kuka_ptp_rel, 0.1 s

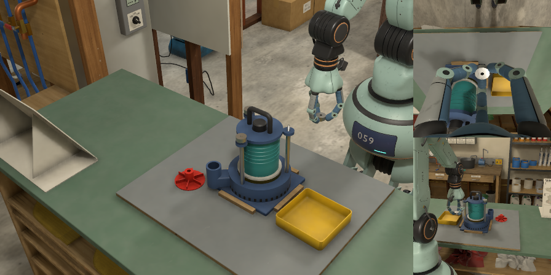R joints 9 -1 130 1 44 -69, 323 -54 1048, 1 0 -100, 52 86 0, 22, tips 0 -19 146, 17 9 146, -16 9 146. Torso joints 302. Camera 1331 508 1802, -58 -57 -58, -67 74 -6

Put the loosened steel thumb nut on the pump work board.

PTP_REL {A1 -0.04, A2 1.64, A3 1.48, A4 0.04, A5 -3.10, A6 3.89}
GRIP(7.1)
